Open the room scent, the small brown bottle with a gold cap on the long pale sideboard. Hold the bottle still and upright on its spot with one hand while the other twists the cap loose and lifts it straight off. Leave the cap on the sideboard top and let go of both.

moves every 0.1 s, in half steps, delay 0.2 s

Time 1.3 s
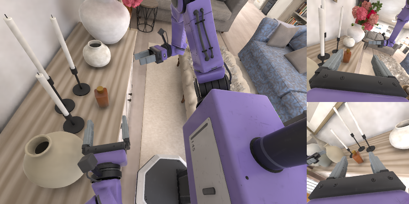C554 R489604378413522456466536587060e518526354 L478596301482509598598490519083e496556175

R415540431526492445500e447520314 L462580595479488502500
R425532432531494443500e479516313 L455580589478488504500
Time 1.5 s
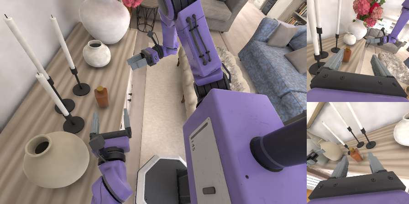C554 R481609373418535455468536587055e510528341 L476603310479514597597491522083e492553188

R445520449527496454500e514492368 L460564567482490505500
Re543464451 L475538538489494503497
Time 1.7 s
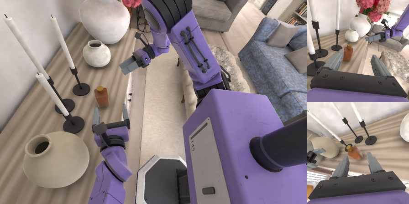C554 R473612367427552456471535589055e507530325 L473610319476520595596493526083e490553199

R492502493507500490500e562440522 L489516513495496503497
Re574432559
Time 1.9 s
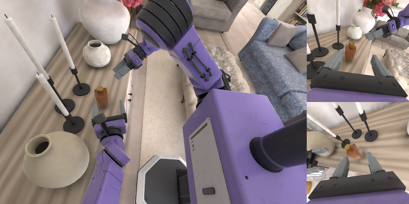C554 R468614362436565460475531592055e509528317 L470615324473525593596496528083e490553207

Re581434569
Re585444577
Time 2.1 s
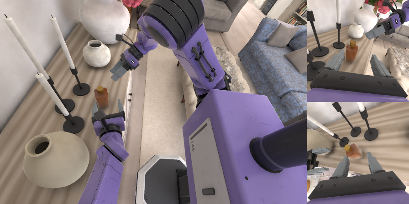C554 R468614362437567461476530592055e515522322 L469616325473526593596497529080e490553207

R491502489507498490496e565462533 L489512509498498499500
R475504471520494471500 L476532528493496502500
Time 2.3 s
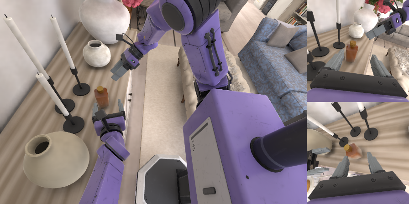C554 R468614362437567461476530592055e522517329 L469616325472526592595497530080e490553208

R463504457531492453500 L469542539491496501500
R459502450538492445500e484524365 L471540533493496502500
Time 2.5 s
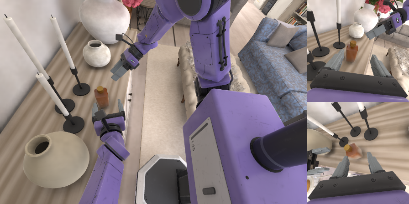C554 R467614362439570462476529593051e526515329 L468617326472527592595497530080e490553210

R469502459533494454500e500514412 L478526518496496501500
R482500476521498473500e521490486 L491514508497498501500
